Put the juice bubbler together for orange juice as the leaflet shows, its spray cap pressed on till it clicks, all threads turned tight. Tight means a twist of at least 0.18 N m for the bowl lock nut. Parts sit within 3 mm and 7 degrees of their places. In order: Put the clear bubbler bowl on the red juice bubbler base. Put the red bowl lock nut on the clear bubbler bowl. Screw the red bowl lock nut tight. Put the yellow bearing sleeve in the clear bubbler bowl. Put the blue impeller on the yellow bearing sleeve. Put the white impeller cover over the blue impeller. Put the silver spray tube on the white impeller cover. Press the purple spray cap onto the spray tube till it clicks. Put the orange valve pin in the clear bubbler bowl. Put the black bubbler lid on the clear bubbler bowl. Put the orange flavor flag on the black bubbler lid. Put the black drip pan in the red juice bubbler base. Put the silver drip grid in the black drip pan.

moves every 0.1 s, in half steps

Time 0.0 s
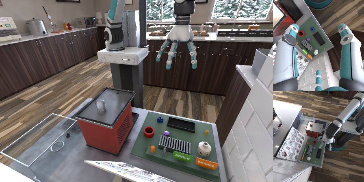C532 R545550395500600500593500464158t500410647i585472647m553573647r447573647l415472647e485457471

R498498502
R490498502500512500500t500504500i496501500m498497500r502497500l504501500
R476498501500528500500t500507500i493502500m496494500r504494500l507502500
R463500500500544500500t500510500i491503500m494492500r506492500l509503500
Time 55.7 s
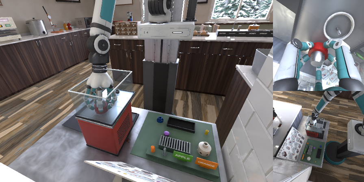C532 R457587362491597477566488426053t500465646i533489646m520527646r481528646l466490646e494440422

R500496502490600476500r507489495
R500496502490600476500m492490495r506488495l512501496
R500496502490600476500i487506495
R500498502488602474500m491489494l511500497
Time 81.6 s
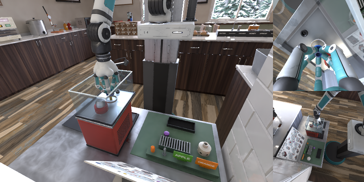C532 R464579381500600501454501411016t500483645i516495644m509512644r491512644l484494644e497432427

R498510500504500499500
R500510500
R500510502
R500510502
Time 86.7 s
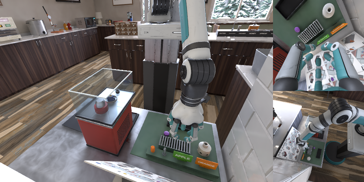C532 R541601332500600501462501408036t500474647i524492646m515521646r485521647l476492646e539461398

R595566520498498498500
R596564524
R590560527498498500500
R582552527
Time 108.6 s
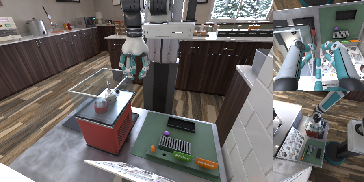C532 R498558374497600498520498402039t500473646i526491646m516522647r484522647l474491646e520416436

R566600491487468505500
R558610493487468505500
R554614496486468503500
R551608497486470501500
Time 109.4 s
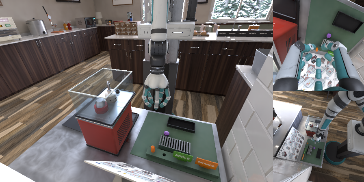C532 R518595371497598482554486417039t500473646i526491646m516522647r484522647l474491646e525436412

R516536500496490501500
R516536500497490503500
R524550499495488505500
R534568496492484510500
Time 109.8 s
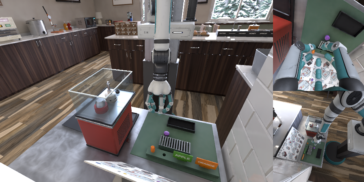C532 R523604370497598479561485422039t500473646i526491646m516522647r484522647l474491646e527444406

R538580498493480514500
R542588497491478516500
R542590497491476516500
R534572498492482512500
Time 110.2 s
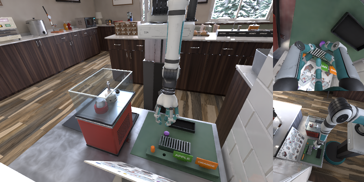C532 R532623368489596472574489434039t500473646i526491646m516522647r484522647l474491646e538462397

R522546499495488505500
R510522500
R502506502498498500500
hold
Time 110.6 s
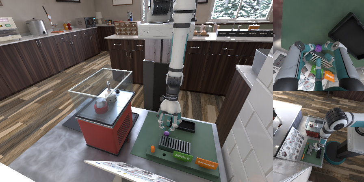C532 R535630368488595470578490438039t500473646i526491646m516522647r484522647l474491646e541469395

hold
hold
R497502497496500501500
R494508491494500501500
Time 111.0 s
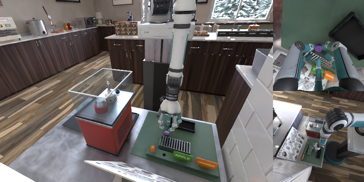C532 R534631367488594468578489439039t500473646i526491646m516522647r484522647l474491646e541470395

R494516491494500501500
R496522491494500501500
R497524497
R498520500t500501500i499500500m499499500r501499500l501501500
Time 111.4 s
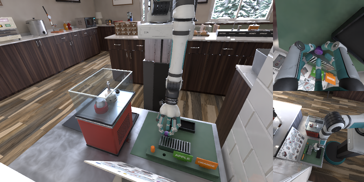C532 R534635365487593465578488439039t500473646i526491646m516522647r484522647l474491646e541475394

R498512502t500504500i496501500m498497500r502497500l504501500
R498502500t500504499i495502498m496495498r504495498l505502498
R498498498t500501500i500501500m499499500r501499500l501500500
R500498498i501500500r500499500
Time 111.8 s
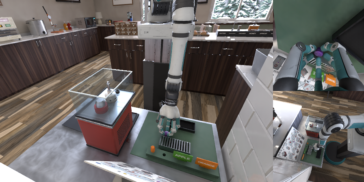C532 R533636365487593465578488439032t500476646i523493646m514519646r486519646l477492646e541477394

Rt500505498i493502497m496494497r504494497l507502497
Rt500501501i500500501m500500501r500500501l500500501
R498498502t500502501i498500501m499499501r500500501l502501501
Rt500503501i499500502m499499502r501499502l501501502
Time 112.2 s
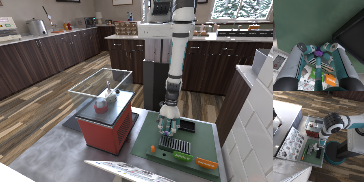C532 R534637365487593465578488439028t500478647i521493646m513518647r487518646l479493646e541477394

Rt500505500i497501500m498496500r502497500l504501500
Rt500504500i496502500m497496500r503496500l505501500
Rt500503498i496501498m497495497r503496498l504501498
Rt500508495i490503494m493490493r507491493l510503494
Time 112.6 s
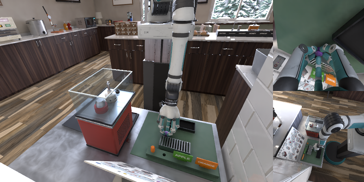C532 R534636365487593465578488439022t500481647i518494646m511516647r489515647l483494646e541477394

Rt500513492i484505490m489485488r511486489l516505489
Rt500513492m489485489r510487490l515505491
Rt500510495i490504495m492489493r507490494l512504494
Rr508490493l512504493
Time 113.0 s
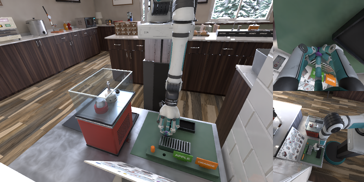C532 R534636365487593465578488439019t500482646i515495644m510515645r489514646l484495645e541477394

Rm493488493
hold
hold
R495496507498500500500
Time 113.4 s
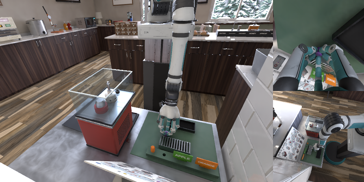C532 R533636365487593465578488439019t500482646i516495644m510515646r490514646l484495645e541477394

R493492514
R490492521496500501500
R487496523495500503500
R485500526495500503500i491503496
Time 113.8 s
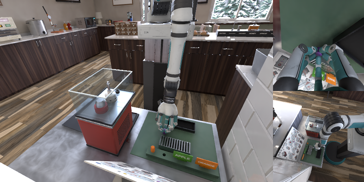C532 R531636369485592463579488439019t500482646i516495644m510515646r490514646l484495645e540476394

R486500528496500501500
R487498525496500501500
R487498525496500501500
R488502521496500501500
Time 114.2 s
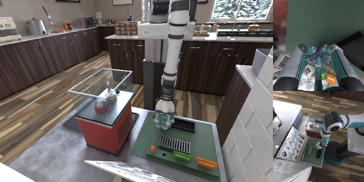C532 R529636374485590460579487440019t500482646i516495645m510515646r490514646l484495645e539477393

R492506518496500501500
R496504511
hold
hold
R498496500t500508496i493502497m494491495r506492495l509502495
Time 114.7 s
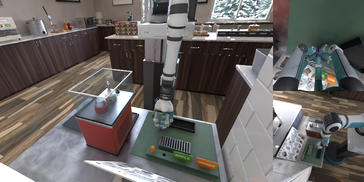C532 R528637375484590459579486440019t500482646i516495645m510515646r490514646l484495645e538479393

Rt500503499i498501499m498497498r502497498l503501498
Rt500499500i501500500m501500500r500501500l499500500
Rr500501500
Rt500499500m501501500r499502500l498499500
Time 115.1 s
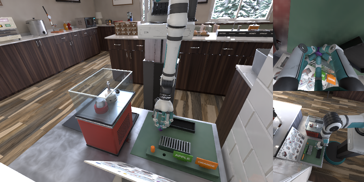C532 R528636375484590459579486440021t500481646i517495645m511515646r490514645l483495645e538479393

Rt500499500i502499500
Rt500497500i503499500m502503500r498503500l496499500
Rt500493500i507498501m504506500r495506501l493498501
Rt500492500i508497501m505507500r495507501l492497501
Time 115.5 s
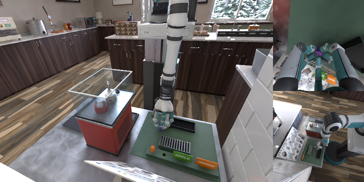C532 R528636375484590459579486440031t500476646i521493645m514519646r486519646l478493645e538479393

R498494502i507498501l493498501
R498476502t500497501m502503501
R500460502502500500500i503499501l498499501
R498458502511500495500r499501500
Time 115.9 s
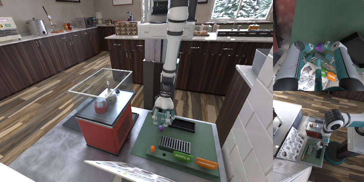C532 R528631375485590460579487440041t500472647i527491646m517523647r484522646l473491647e538474394

R498466498519500492500
R497484497528500490500
R497500497534500488500
R497504497528500490500
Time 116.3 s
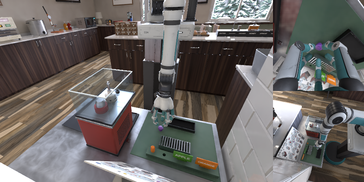C532 R528629375492598480578493437041t500472647i527491647m517523647r483523646l473491647e533466396

R498502500519500492500
R498502502513500493500
R500502500511500493500
R502502500511500493500
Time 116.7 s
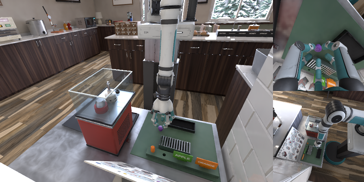C532 R528630375497599490578495437041t500472647i527491647m517523647r483523646l473491647e530466396

R500502500513500493500
R496502501514500497500
R496502501514500499500
R498500500
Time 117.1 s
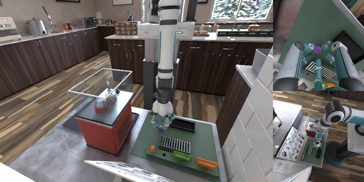C532 R528630375500600500578500437041t500472647i527491647m517523647r483523646l473491647e529468396

hold
R498498500500500500500
hold
R498498502
hold
R500498502
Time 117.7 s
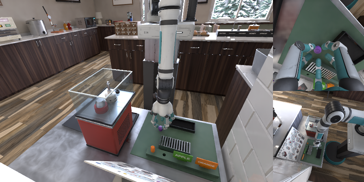C532 R528630375500600500578500437041t500472647i527491647m517523647r483523646l473491647e529468396

hold
Rt500501500i499500500m499499500r501500500l501501500
R498510498r501499500
R495522495t500502500m499499500l502501500
R495530497t500504500i496502500m498496500r502497500l505501500
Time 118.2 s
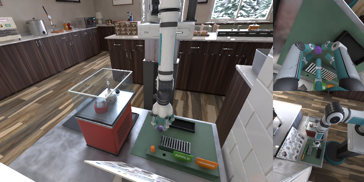C532 R528633374500600500578500437039t500473647i527491647m516523647r484523646l474492647e529470395

R498528500t500502499i498501499m499498499r501499499l503501499
R499518504t500507497i491503496m494492496r505493497l510503496
Rt500501500i498501500m499498500r501499500l501500500
Rt500502499i498501499m498498499r501498499l503501499
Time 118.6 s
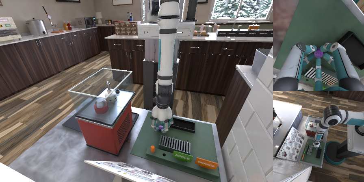C532 R527637374500600500578500437028t500478645i521493645m513517645r487518645l480493645e529475394

Rt500505498i493502497m495493496r504494497l508503496
Rt500512494i485505492m490487491r509487492l516505491
Rt500513493i482506490m489484489r511485490l519506489
Rm489485490r510487492
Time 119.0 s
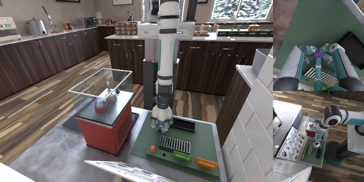C532 R527637374500600500578500437022t500481644i518494644m511516644r489516644l482494644e529474394

Rt500511494i484505491
Rr509488492
hold
hold
R498478500
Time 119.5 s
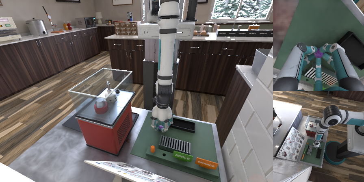C532 R527637374500600500578500437022t500481644i518494644m511516644r489515644l482494644e529474394

R494456501
R484426502
R473404506
R466388506
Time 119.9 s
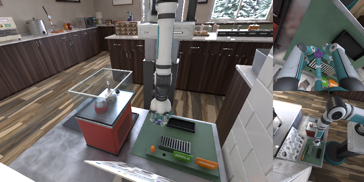C532 R524623374500600500578500437022t500481644i518494644m511516644r489515644l482494644e526461398

R462382504
R462380504
R462382504
R460384505
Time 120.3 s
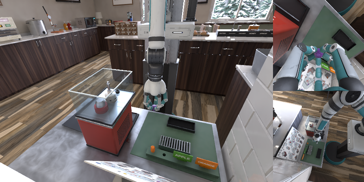C532 R516597375500600500577500437022t500481644i518494644m511516644r489515644l482494644e522439410

R458384505
R452384507
R448386508
R444388508
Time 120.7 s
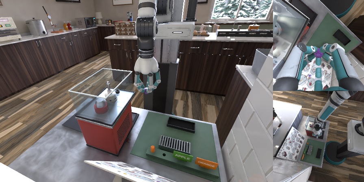C532 R506573376500600500577500437022t500481644i518494644m511516644r489515644l482494644e520422427

R442392507
R432406507
R418428508
R400462510
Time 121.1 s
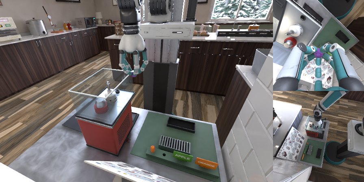C532 R492553378500600500578500437022t500481644i518494644m511516644r489515644l482494644e518414440

R386496513
R387520515
R400530512
R430532510
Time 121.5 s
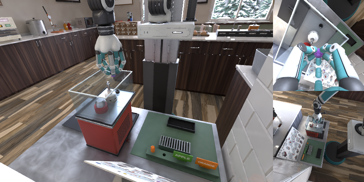C532 R469555380501600500578500437022t500481644i518494644m511516644r489515644l482494644e507418439

R462530506
R487518505
R497504503
R500498502
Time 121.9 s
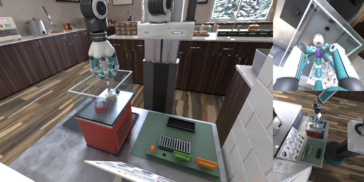C532 R463559381500600500578500437022t500481644i518494644m511516644r489515644l482494644e503421437

hold
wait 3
R502500502
hold
hold
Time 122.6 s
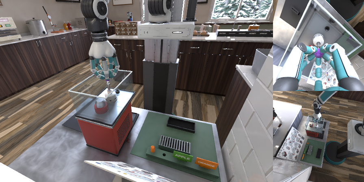C532 R464560381500600500577500437022t500481644i518494644m511516644r489515644l482494644e503421436

Rm491485490r510488491l517506490
hold
Rt500514492i480507487m488482487r512484488l521508487
R500502502t500521486i470510477m481474477r517476478l530510477
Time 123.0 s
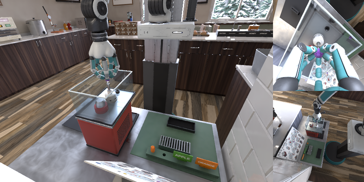C532 R464560381500600500578500437022t500481644i518494644m512515644r489515643l483494644e503421436

R500508502t500522486i469510476m481473476r518475478l531510476
R500510502r518475478
R500510502m481473476
R501510504t500522485i469511476
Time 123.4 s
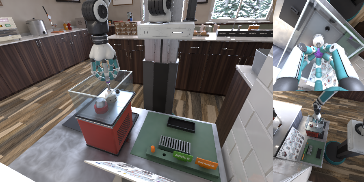C532 R464562381500600500578500437021t500481644i518494644m511515644r490515643l483494644e503422435

R501510504
R498510502
R498510502
R500510502
